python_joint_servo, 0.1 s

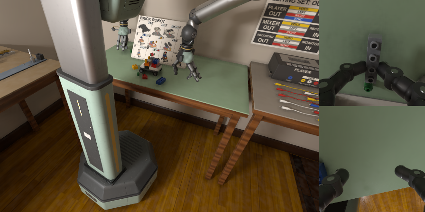R joints 84 50 -125 124 -57 -25 -112, 342 -243 815, 0 0 -100, -1 -100 0, 60, tips 0 -39 145, 23 99 132, 0 38 146, -23 103 129. L joints 84 43 -124 78 -53 5 -35, 536 350 784, -4 -2 -100, 95 30 -4, 9, tips 0 14 144, 23 -82 143, 0 -12 146, -23 -82 143. Torso joints 799. Base. Camera -510 -574 1299, 68 37 -63, 52 -85 7
right.servo_j([1.462, 0.881, -2.178, 2.163, -1.000, -0.431, -1.951])
right.gripper.move(0.060)
right.move_thumb(0.000, -0.039, 0.145)
right.move_index(0.023, 0.099, 0.132)
right.move_middle(0.000, 0.038, 0.146)
right.move_ring(-0.023, 0.103, 0.129)
left.servo_j([1.468, 0.742, -2.170, 1.356, -0.919, 0.093, -0.613])
left.gripper.move(0.009)
left.move_thumb(0.000, 0.014, 0.144)
left.move_index(0.023, -0.082, 0.143)
left.move_middle(0.000, -0.012, 0.146)
left.move_ring(-0.023, -0.082, 0.143)
torso.move(0.799)
base.move(0.000, 0.000, 0.000)

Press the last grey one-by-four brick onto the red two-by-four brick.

right.servo_j([1.470, 0.885, -2.177, 2.171, -1.008, -0.428, -1.945])
right.move_thumb(0.000, -0.040, 0.145)
right.move_index(0.023, 0.103, 0.128)
right.move_ring(-0.023, 0.102, 0.130)
left.servo_j([1.568, 0.804, -2.169, 1.561, -0.995, 0.037, -0.728])
left.gripper.move(0.000)
left.move_thumb(0.000, -0.009, 0.132)
left.move_index(0.023, -0.080, 0.144)
left.move_middle(0.000, 0.023, 0.124)
left.move_ring(-0.023, -0.078, 0.145)
torso.move(0.796)
